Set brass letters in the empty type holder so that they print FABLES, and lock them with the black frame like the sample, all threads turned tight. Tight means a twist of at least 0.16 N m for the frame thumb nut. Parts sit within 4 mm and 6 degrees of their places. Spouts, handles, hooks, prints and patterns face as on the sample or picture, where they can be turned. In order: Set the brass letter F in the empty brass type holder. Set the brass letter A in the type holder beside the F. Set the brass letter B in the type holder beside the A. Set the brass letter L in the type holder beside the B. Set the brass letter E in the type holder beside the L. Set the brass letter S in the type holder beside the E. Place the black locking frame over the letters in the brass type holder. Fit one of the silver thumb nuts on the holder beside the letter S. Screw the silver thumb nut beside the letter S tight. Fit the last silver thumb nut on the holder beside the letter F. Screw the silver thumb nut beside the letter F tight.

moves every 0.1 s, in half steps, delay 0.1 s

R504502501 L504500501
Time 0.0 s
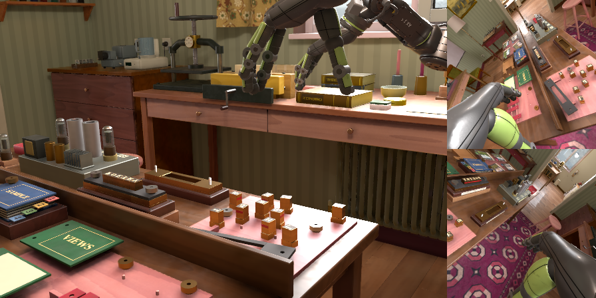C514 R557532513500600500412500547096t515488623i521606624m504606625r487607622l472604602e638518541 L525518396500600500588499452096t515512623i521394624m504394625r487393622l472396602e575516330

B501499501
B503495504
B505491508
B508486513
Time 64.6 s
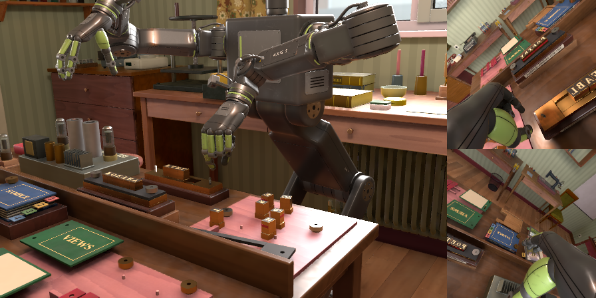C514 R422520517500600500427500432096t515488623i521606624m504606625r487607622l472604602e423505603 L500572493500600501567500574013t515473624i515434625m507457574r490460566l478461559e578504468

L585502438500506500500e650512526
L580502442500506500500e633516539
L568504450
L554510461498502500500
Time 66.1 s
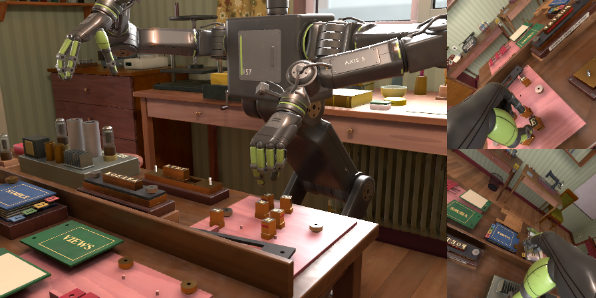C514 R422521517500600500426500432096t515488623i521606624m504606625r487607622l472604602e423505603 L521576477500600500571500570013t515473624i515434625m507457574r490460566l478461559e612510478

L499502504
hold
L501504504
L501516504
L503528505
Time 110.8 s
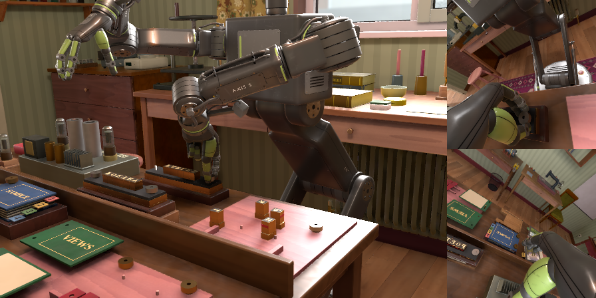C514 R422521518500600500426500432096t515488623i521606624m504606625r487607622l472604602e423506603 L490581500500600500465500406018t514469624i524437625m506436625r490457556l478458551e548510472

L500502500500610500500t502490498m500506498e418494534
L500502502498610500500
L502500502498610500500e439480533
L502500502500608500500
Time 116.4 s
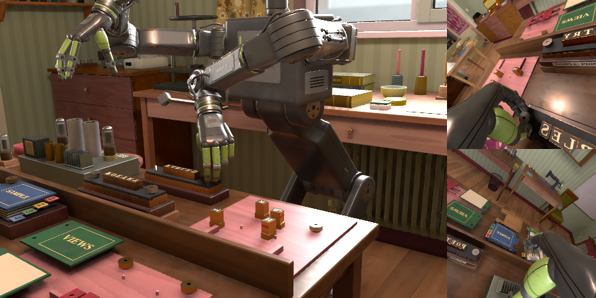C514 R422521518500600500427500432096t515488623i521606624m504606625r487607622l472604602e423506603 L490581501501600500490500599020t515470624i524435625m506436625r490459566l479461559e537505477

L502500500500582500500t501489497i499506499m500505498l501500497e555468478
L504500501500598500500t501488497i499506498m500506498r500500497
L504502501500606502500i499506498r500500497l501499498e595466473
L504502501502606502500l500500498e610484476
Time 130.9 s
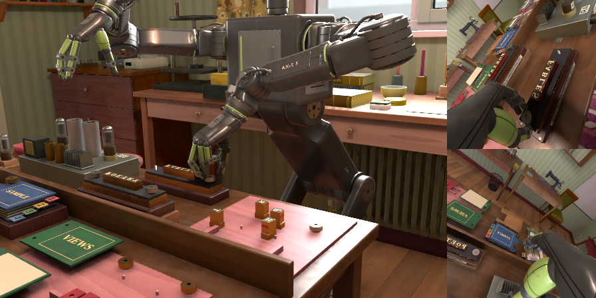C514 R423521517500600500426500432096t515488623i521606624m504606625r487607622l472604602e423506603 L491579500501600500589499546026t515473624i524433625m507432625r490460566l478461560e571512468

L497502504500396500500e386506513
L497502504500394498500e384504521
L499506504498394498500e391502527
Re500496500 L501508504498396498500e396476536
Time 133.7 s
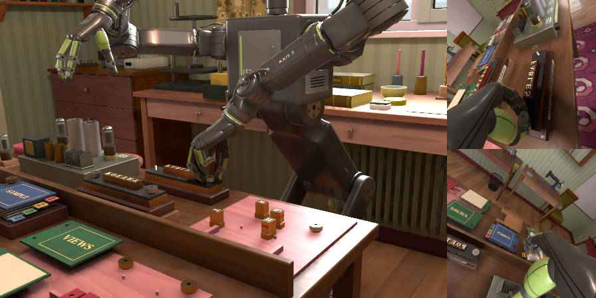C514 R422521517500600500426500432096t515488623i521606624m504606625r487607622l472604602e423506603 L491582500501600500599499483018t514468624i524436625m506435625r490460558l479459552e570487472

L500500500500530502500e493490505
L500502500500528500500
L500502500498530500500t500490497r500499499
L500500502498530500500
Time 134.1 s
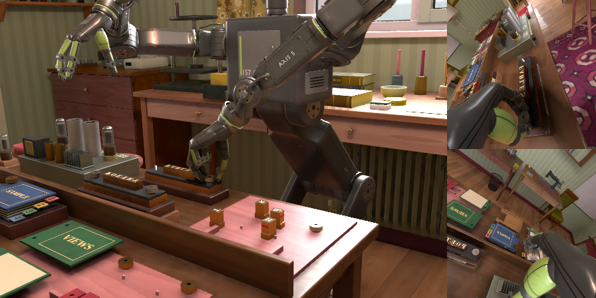C514 R422521518500600500426500432096t515488623i521606624m504606625r487607622l472604602e423506603 L491581500501600501593500464018t516469624i524436625m506436625r490459557l478458551e569487472

L502500500500530500500
L502502500500536500500m500505498r500498499
L502502498500554500500
L502500500500572500500
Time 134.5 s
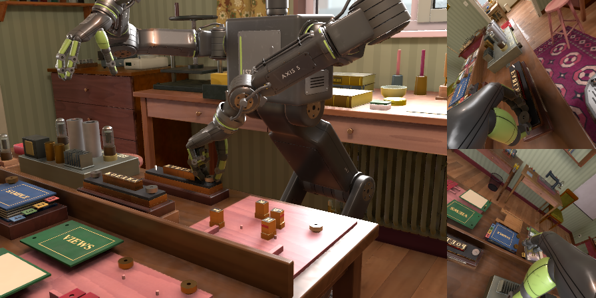C514 R422521517500600500426500432096t515488623i521606624m504606625r487607622l472604602e423506603 L491581500501600500579499439018t515469624i524436625m506436625r490457556l478458551e573501468

L500500500500586500500e458542496
L500502500500598502500e433528502
L500502500500608502500
L500500500498612500500e401510516
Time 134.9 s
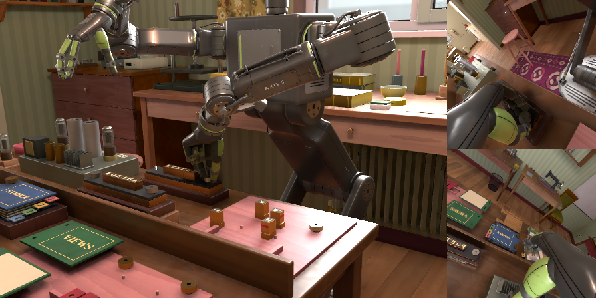C514 R422521517500600500426500432096t515488623i521606624m504606625r487607622l472604602e423506603 L490582500500600501526501403018t515468624i524436625m507435625r490457556l478458550e561509469

L500500502498612500500
L500500502498610500500e405498529
L500500502500610500500t501491498
L502500502498610500500e422488534
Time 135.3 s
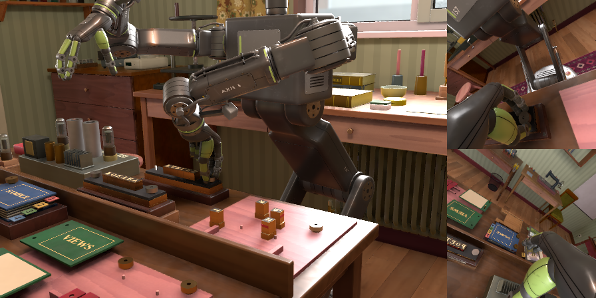C514 R422521517500600500426500432096t515488623i521606624m504606625r487607622l472604602e423506603 L490582500500600500447500415018t515468624i524436625m507435625r490457556l478458550e542510474

L502500502498610500500
L502500502498610500500e446484531
L502500502500600500500
L502500502500582500500e474478518
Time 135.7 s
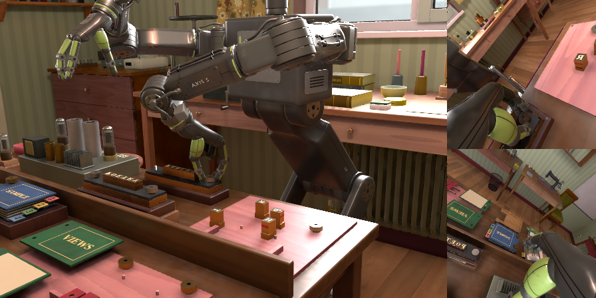C514 R422521518500600500426500432096t515488623i521606624m504606625r487607622l472604602e423506603 L490581500500600500404500471018t515469624i524436625m507436625r490457556l478458550e532508479

L502500502498556500500
L502500500498526500500
hold
hold
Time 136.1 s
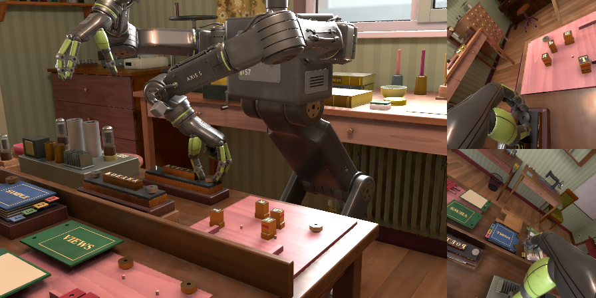C514 R422521518500600500427500432096t515488623i521606624m504606625r487607622l472604602e423506603 L490581500500600500401500515018t515469624i524437625m507436625r490457556l478458550e528506482

L502500500500492500500t501492498i500504499m499504498
L502500500500482500500t500497499i500501499m500502499
L502496500500460500500t500501500i500499500m500499500
L502492500500436500500t500503500i500497500m501497500
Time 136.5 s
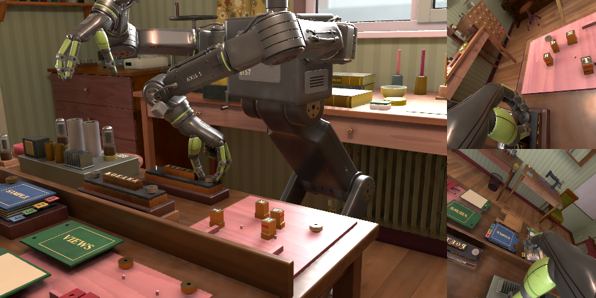C514 R422521518500600500426500432096t515488623i521606624m504606625r487607622l472604602e423506603 L490581500500600500400500505019t514470624i524436625m506435625r490457556l478458550e529507481

L502490498500416500500t501503500i500497500m500497500e528506483
L502494498500402502500t501503500e539504477
L504498499500396502500r500501502l500501501
L504500501502396500500t500501500r500502506l500502505e565504469
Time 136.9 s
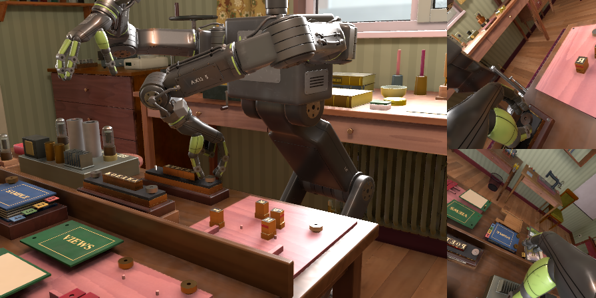C514 R422521518500600500426500432096t515488623i521606624m504606625r487607622l472604602e423506603 L490580500500600499412500452025t515473624i524433625m506433625r490457556l478458550e534508478

L504500501502396500500r500502504l500502504
L504500499500396500500r500502506l501501506e578494472
L504502501500396500500r500501505
L504502501500396502500l501500504e591486480
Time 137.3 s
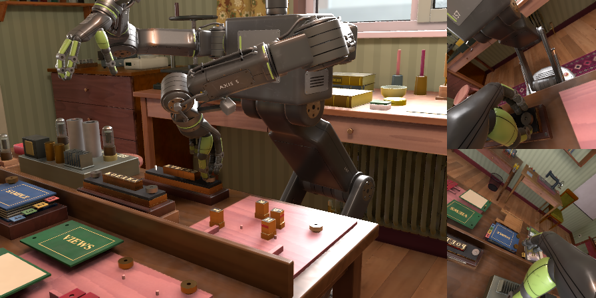C514 R422521517500600500427500432096t515488623i521606624m504606625r487607622l472604602e423506603 L490579500501600500481500402026t515474624i524433625m506432625r490460562l479461557e554508470

L504502503500396502500l500500502
L504500503500398500500r500500501
L501500504500406500500e567472498
L501502504500414502500e546456504
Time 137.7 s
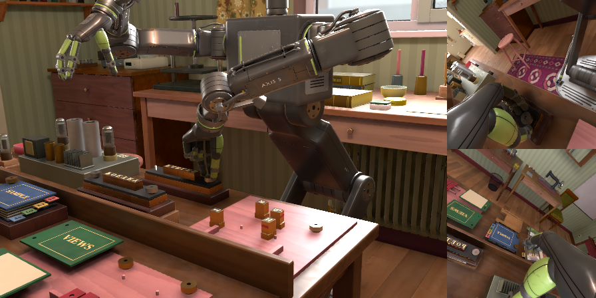C514 R423521517500600500426500432096t515488623i521606624m504606625r487607622l472604602e423506603 L491579500501600500553499416026t515474624i524433625m506432625r490460565l479461559e572504468

L499502504500426502500
L499502504502444500500
L499500504500458500500e490450510
L499500504500462500500
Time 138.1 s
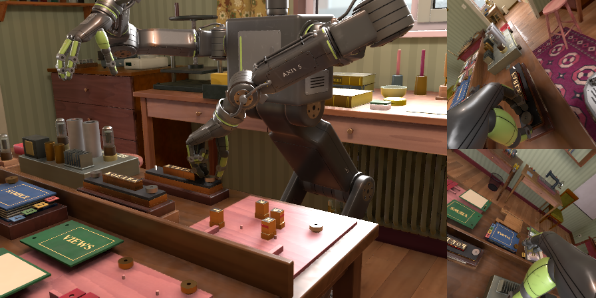C514 R422521518500600500426500432096t515488623i521606624m504606625r487607622l472604602e423506603 L491580500501600500587500451026t515474624i524433625m506432625r490460566l479461559e574494470

L501500504500462500500e490460510
L503502505500462500500e508498501
L503504505500454500500e526544491
L502502502500444500500e537576485
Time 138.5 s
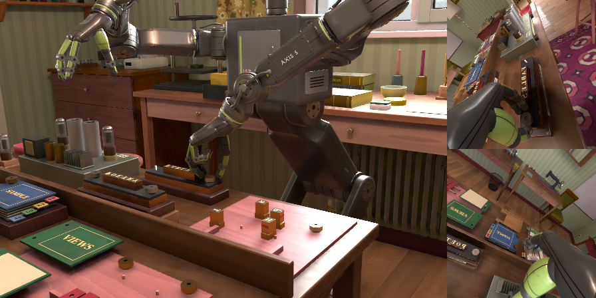C514 R422521518500600500426500432096t515488623i521606624m504606625r487607622l472604602e423506603 L491579500501600500597499476026t515474624i524433625m506432625r490460566l479461559e576494470

L500502500500436500500e527582487
L500502498498426500500e499572492
L500502500498410500500
L497500504498398500500
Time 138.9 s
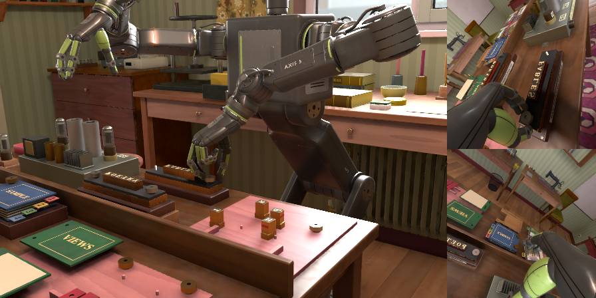C514 R423521517500600500427500432096t515488623i521606624m504606625r487607622l472604602e423506603 L491580500501600500596499527026t515474624i524433625m506432625r490460566l479461559e576509468

L497500504498394500500
L497502504498394500500e386512511
L499502504498396500500e384504521
L499504504498396500500e391504529
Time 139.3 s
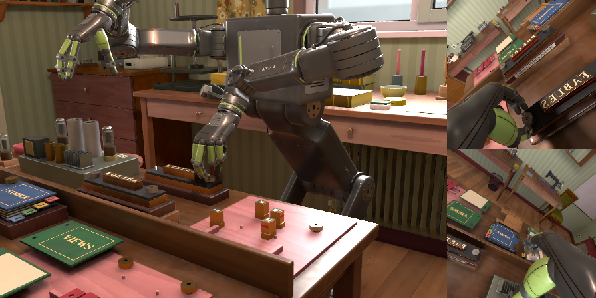C514 R422521517500600500426500432096t515488623i521606624m504606625r487607622l472604602e423506603 L490579501500600501550499586026t515474624i524433625m506432625r490460566l479461559e554514470

L499508504500396498500e396480534
L499510504500406498500
Re500498500 L500508502498424498500e433450532
L502508502500448498500e453450526
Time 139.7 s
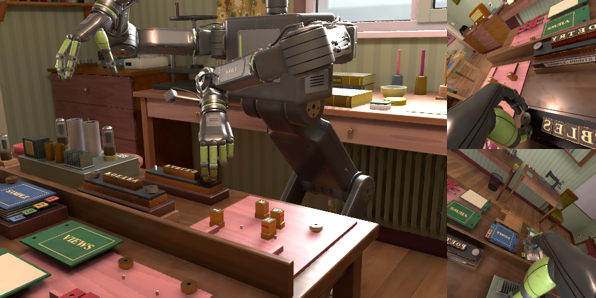C514 R422521518500600500426500432096t515488623i521606624m504606625r487607622l472604602e423506603 L490581501500600501481499598026t515474624i524433625m506432625r490460566l479461559e536510477

L500502498
L504504501
L502500498500500500500
L502502500
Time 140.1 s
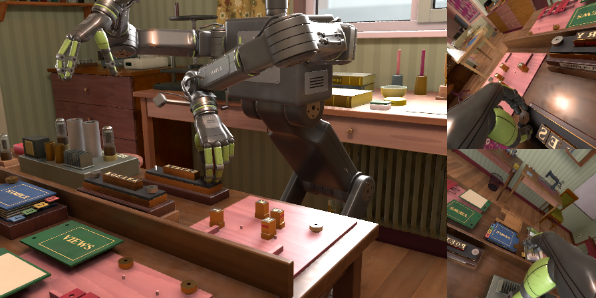C514 R422521518500600500426500432096t515488623i521606624m504606625r487607622l472604602e423506603 L490581501500600500466500594026t515474624i524433625m506432625r490460566l479461559e534507478

L502502500500504500500t500495500i499504500m500504500
L502502502500510500500
L502502500500520500500t500495500i500504500m500505500
L502502500500530500500t500501500i500499500m500502500
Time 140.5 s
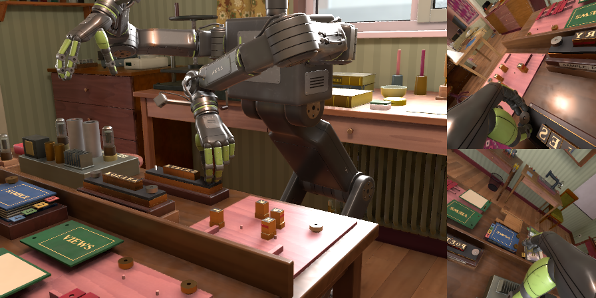C514 R422521518500600500426500432096t515488623i521606624m504606625r487607622l472604602e423506603 L490581501501600500471500596021t515471625i524435625m506435625r490460566l479461559e535507477

L502502500500544500500t500496498i500502499
L502504502500560502500t501491498i499504499m500502499r500500498l500500498e528476489
L502502500500576502500t500491498r500500497l501500497
L502502500500590500500
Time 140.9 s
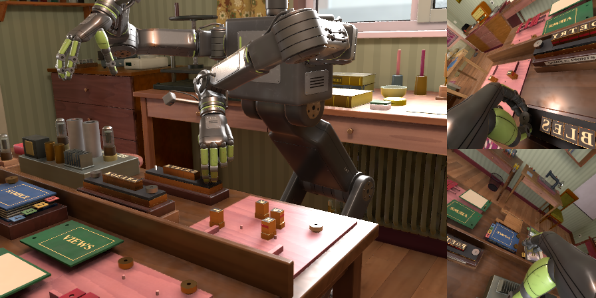C514 R422521518500600500427500432096t515488623i521606624m504606625r487607622l472604602e423506603 L490581501500600500507500600019t516470624i524435625m506436625r490460565l479461558e542503475

L504502501500600500500m500503499r500500497l501499498e584472477
L504502501500604500500t500491498i500504499r500500497l500500498
L504502501500604500500t500490497i500505498m500504498l500500498e616500477
L502502500500602500500t501490497i499506498r500500497l500500498
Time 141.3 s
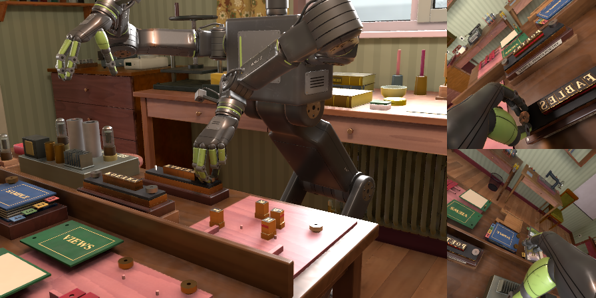C514 R422521518500600500427500432096t515488623i521606624m504606625r487607622l472604602e423506603 L491581501501600500573499569019t515469624i524435625m506436625r491460561l479460555e562500469

L502502500502602500500l500499498e584478497
L502502500502604500500r500499497l500499498e545446508
L500502502502586502500
L500500502502556502500
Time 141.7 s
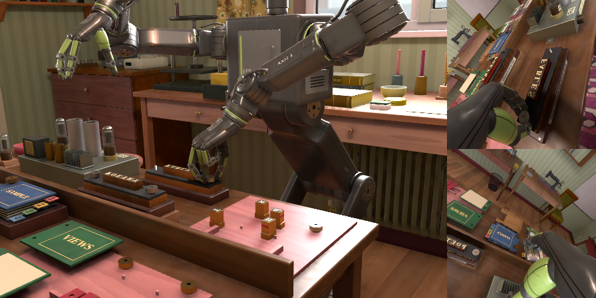C514 R422521517500600500426500432096t515488623i521606624m504606625r487607622l472604602e423506603 L491582500501600500600499500018t516468624i524435625m506436625r491459558l479459553e572492470

L500500502502536500500t499491498r499499499l500499499e472448517
L500500502500530500500e479466512
L500500502500528500500e489484506
L500502500500528500500r500498499l500500499e498502500
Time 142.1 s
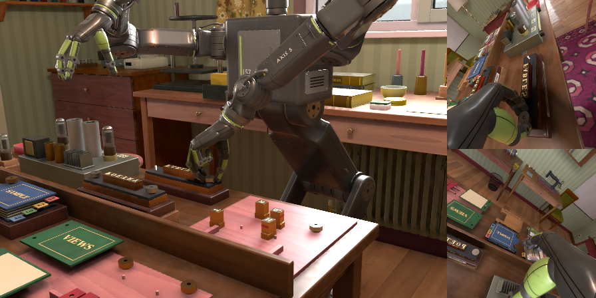C514 R422521517500600500426500432096t515488623i521606624m504606625r487607622l472604602e423506603 L491582500501600500597500475019t515469624i524435625m506436625r490459557l478458552e569486472

L500502502498528500500
L502502502498534500500
L502502502500548500500e543594477
L502502500500560500500e526598482
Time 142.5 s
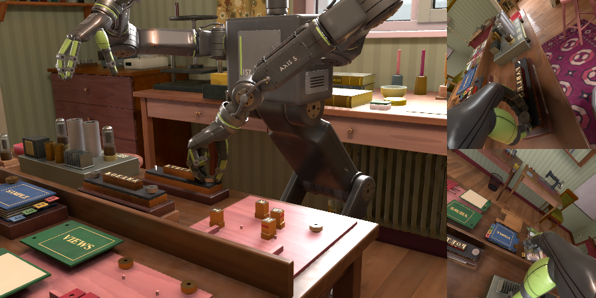C514 R422521518500600500427500432096t515488623i521606624m504606625r487607622l472604602e423506603 L491582500501600500587499451018t516469624i524435625m506436625r490457556l478458551e574498469

L502500498500570500500e502582490
L502500500500584500500
L502502500500596500500
L500502500500604500500e418516505
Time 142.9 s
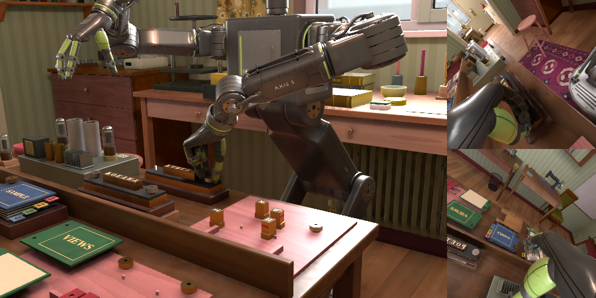C514 R422521517500600500426500432096t515488623i521606624m504606625r487607622l472604602e423506603 L490582500501600500548500413018t516468624i524435625m506435625r490457556l478458551e568511468

L500500502500606500500
L502500502500606500500
L502502502500604500500e410500524
L502500502498604500500
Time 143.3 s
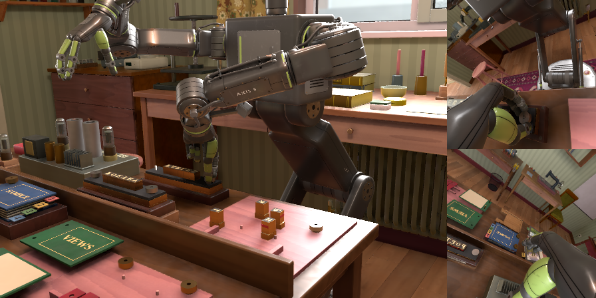C514 R422521517500600500426500432096t515488623i521606624m504606625r487607622l472604602e423506603 L490582500500600501474501403018t516468624i523435625m506436625r490457556l478458551e549514471

L502500502498600500500e419482530
L502500500500582500500
L502500500500560500500t495491497
L502502498498532500500
